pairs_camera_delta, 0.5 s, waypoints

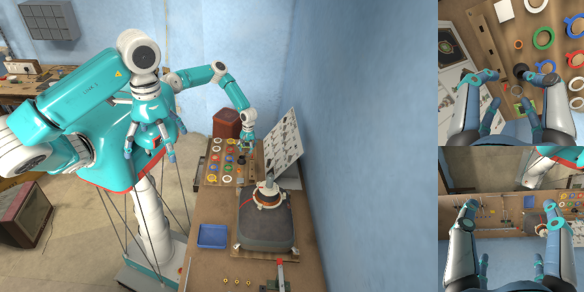R -146 -10 628, 2 77 64, 80 -39 45, 126, tips 0 -73 123, 72 0 123, 0 72 123, -72 0 123. L 156 12 1487, 2 80 60, -93 23 -28, 56, tips 0 35 123, 34 0 123, 0 -35 123, -34 0 123. Base. Camera 1806, -1 -77 -63

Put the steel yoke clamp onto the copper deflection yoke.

R: position x=+0 y=+0 z=+0 | L: position x=+12 y=+4 z=+112 rotation rx=+2.1 ry=-13.3 rz=-9.1 grip=-1 thumb thumb_x=+0 thumb_y=+0 thumb_z=+0 index index_x=+0 index_y=+0 index_z=+0 middle middle_x=+0 middle_y=+0 middle_z=+0 ring ring_x=+0 ring_y=+0 ring_z=+0 | base forward=+0 left=+0 turn_left=+0.0
